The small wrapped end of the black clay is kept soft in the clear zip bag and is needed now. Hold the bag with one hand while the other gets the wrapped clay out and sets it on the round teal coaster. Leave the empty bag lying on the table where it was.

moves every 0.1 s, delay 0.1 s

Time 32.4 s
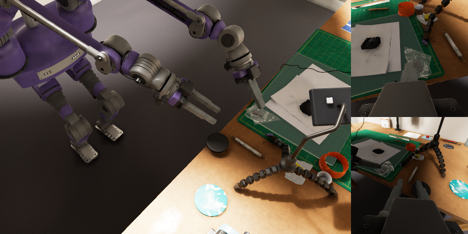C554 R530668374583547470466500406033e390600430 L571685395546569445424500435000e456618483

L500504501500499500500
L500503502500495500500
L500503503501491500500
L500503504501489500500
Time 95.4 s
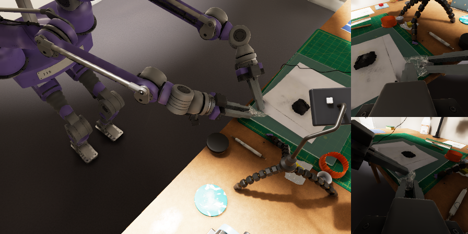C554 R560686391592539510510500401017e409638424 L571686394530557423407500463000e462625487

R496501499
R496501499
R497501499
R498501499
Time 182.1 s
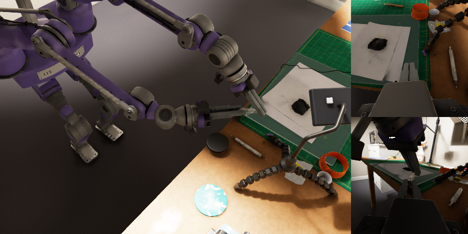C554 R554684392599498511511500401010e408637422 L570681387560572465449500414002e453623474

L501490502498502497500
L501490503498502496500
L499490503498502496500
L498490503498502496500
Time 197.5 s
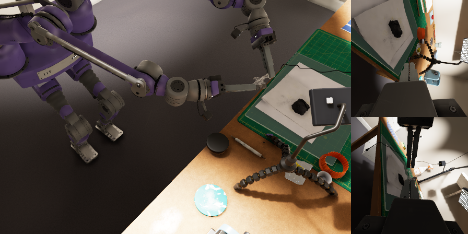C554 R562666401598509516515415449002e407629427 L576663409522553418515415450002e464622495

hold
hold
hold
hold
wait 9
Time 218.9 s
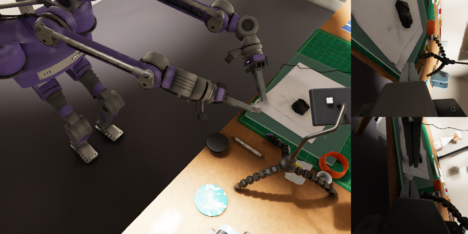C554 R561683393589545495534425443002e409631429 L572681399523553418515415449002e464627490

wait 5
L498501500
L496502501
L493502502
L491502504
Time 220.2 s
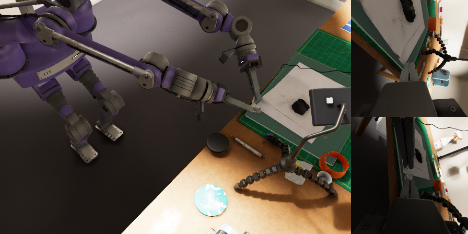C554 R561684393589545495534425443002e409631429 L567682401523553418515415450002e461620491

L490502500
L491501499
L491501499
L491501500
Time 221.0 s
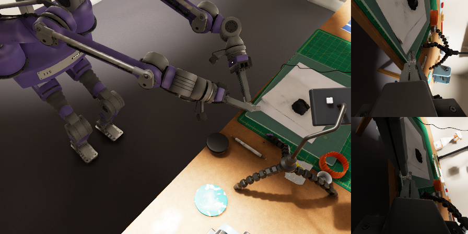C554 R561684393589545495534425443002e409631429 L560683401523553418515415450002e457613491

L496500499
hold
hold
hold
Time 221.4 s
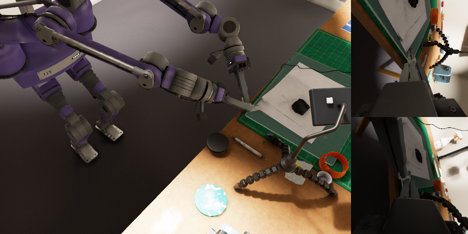C554 R561684393589545495534426443002e409631429 L558683401523553418515415450002e456612491

hold
hold
hold
hold
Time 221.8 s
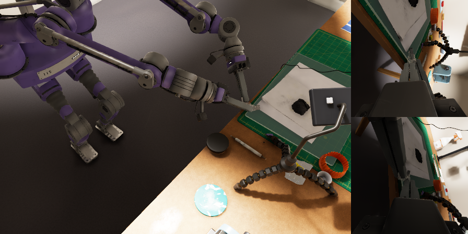C554 R561683393589545495534425443002e409631429 L558683400523553418515415449002e456612491

hold
hold
R500500500501500500510
R500500500501500500504
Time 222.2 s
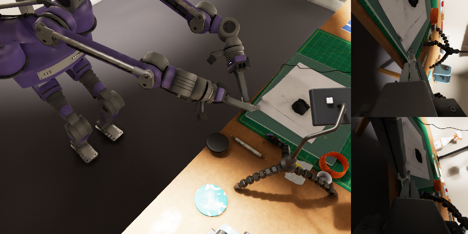C554 R561683393589545495534426443002e409631429 L558683401523553418515415449002e456612491

R500500500500500500506
R500499500
hold
hold
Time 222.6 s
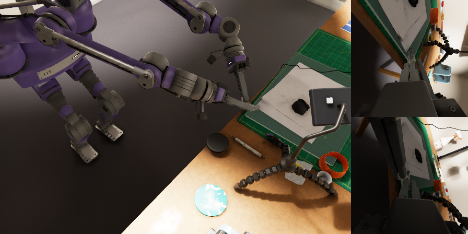C554 R561683393589545495534426442005e409631429 L558683401523553418515415449002e456612491

R500500500500500500504
hold
R499499500
R498499500
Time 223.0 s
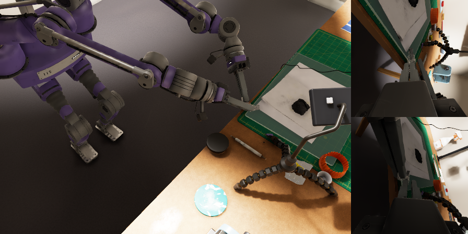C554 R561683393589545495534426442009e409631429 L558683401523553418515415449002e456612491

R496498499
R494497499
R492495498
R491493498
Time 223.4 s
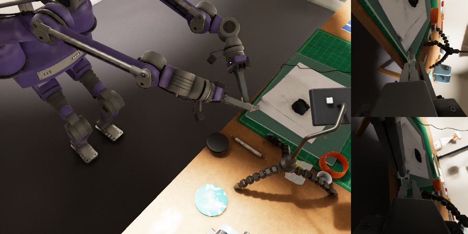C554 R559682393589545495534426442009e408628429 L558683401522553418515415449002e456612491

R493492498502501500503
R496491498505503500500
R498492498509505500505
R500493499513506500500
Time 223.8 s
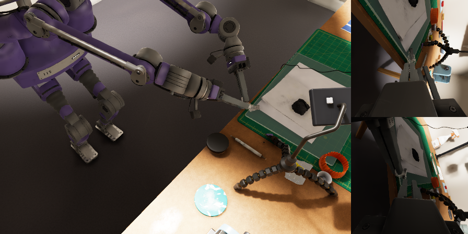C554 R556678392589545495532429437014e406623429 L558683401522553418515415449002e456612491

R502495500516508500503
R502497500517509500500
R502496501517508500503
R502496500516508501500
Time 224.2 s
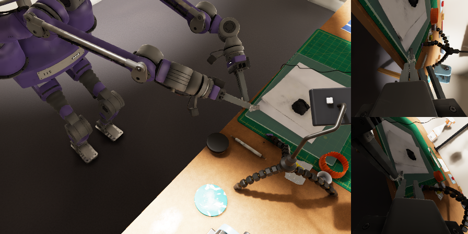C554 R557676392588546495523446419020e406623429 L558683401523553418515415449002e456612491

R502496500516509501500
R502496500517509500500
R502496500517508500505
R502497499517508500500
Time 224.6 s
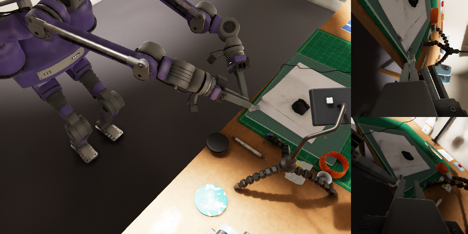C554 R558675392587548495512469406025e406625429 L558683401523553418515415449002e456612491

R502497500516509500500
R501496500515508500500
R501497501514507500503
R501498500510505500500
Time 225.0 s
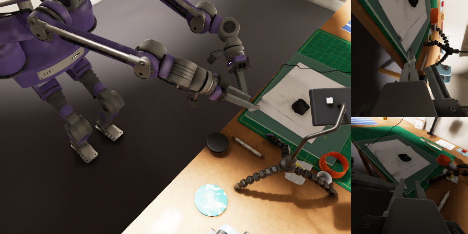C554 R558673392587550497501492400028e407626429 L558683401523553418515415449002e456612491

R501498500506503500500
hold
R500500500
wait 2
L500500501501501498500
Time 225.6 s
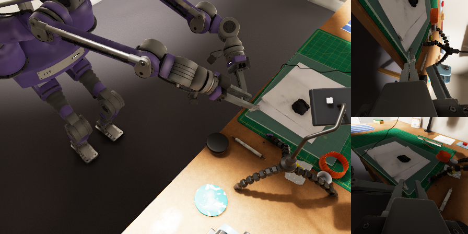C554 R559673392587550497497500400028e407627429 L558683401523553418515415449002e456612491

L501499501502503496500
L501498500502506492500
L501498500503508488500
L501498501504509486500
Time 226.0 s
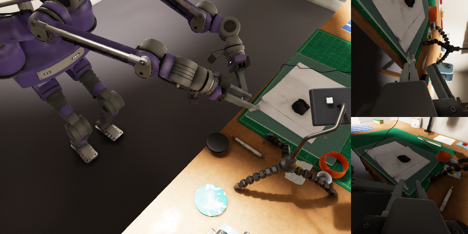C554 R559673392587550497497500400028e407627429 L558683401522553418507415447002e456612491

L501498501504510486500
L501498501504510486500
L501498501505510485500
L501499501505510485500
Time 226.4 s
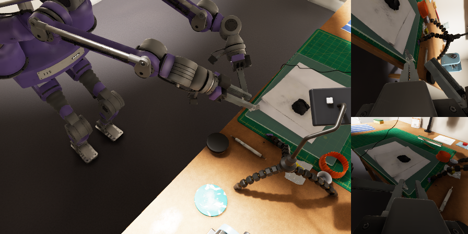C554 R559673392587550497497500400028e407627429 L559682401521553418485419443002e457612491

L501499501504510485500
L502499501504510485500
L502498501504510486500
L501498501504510486500
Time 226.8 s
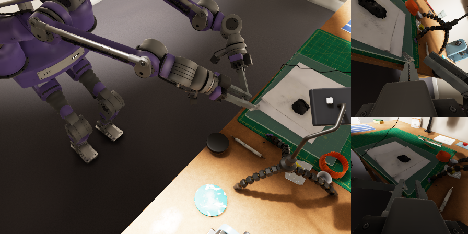C554 R559673392587550497497500400028e407627429 L559682401521554419459430442002e457612492

L501498501504510485500
L501498501504509485500
L501498501504509486500
L501498501504510486500
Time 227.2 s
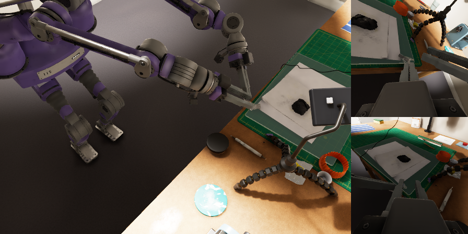C554 R559673392587550497497500400028e407627429 L560681402521555419434447447002e457612492

L501498501505510485500
L501498501505510485500
L501498500504510485500
L502498501504510485500
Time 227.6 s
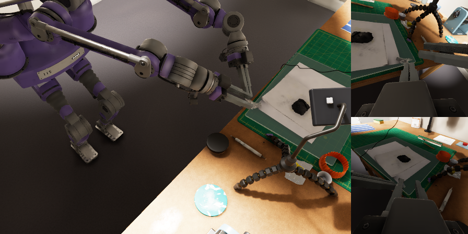C554 R559673392587550497497500400028e407627429 L560680402521556420417467455002e457612492

L502498501504510486500
L501498501504509486500
L501498501504508487500
L500499500503507490500
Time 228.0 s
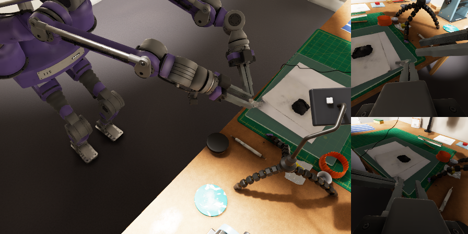C554 R559673392587550497497500400028e407627429 L561679403522556420406489467002e457612492

L500499500502505494500
L500500500501502497500
hold
L500500500
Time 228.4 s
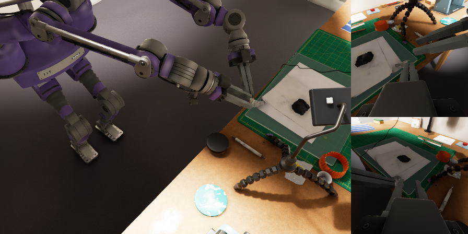C554 R559673392587550497497500400028e407627429 L561679403522556420403500474002e457612492

hold
hold
R500500500502500499500 L500500500500501499500
R501500500504501498500 L499499500500503498500
R501501499506501497500 L497499499499505497500
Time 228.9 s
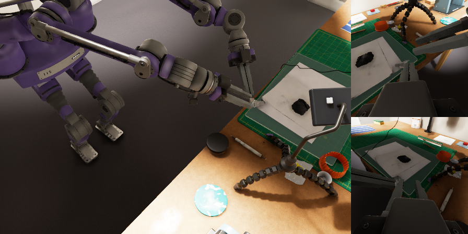C554 R559673392587549498496502400028e407627428 L561679403521556420403501475002e457612492

R501501500508501495500 L496499499499506496500
R501501499510502494500 L496499499500507495500
R501501499511502494497 L496499499500508495500
R502501499511502494500 L496499499499508495500
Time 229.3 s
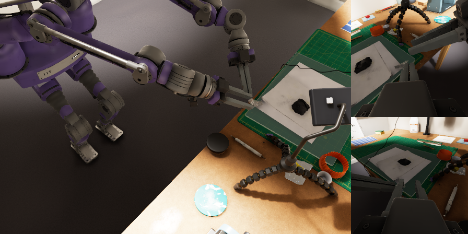C554 R559673391590543501494515401028e407627427 L559678402517554418402507484002e457612492

R502501499510502494500 L496498499499508495500
R501500499510502494500 L496498499500508495500
R501500499511501494500 L496499499500508495500
R501501499511501494500 L495499499499508495500
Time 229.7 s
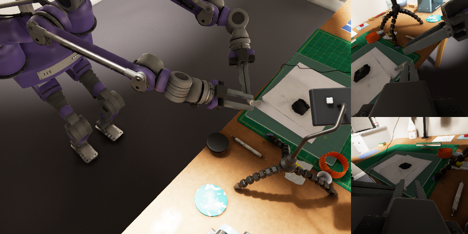C554 R560673391594535504493529404025e407628426 L558677402512553416401514494002e458614493

R501501499510502494500 L496499499499508495500
R501501499510502494500 L496499499499507495500
R502500499511502494500 L496499499499507495500
R501501499511502494500 L496499499500508495500
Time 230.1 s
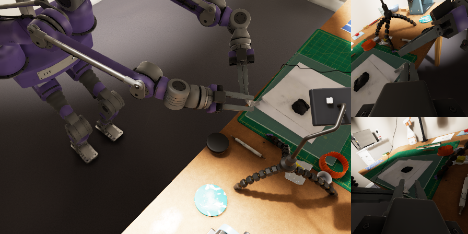C554 R560674391597524507495546412025e407630425 L556677402506551414403522507002e460615493

R501501499510502494497 L496499499500508495500
R501500498510501495500 L496499499499508495500
R501500499509501495500 L496498499499507495500
R501501499507501496500 L497499500500505496500
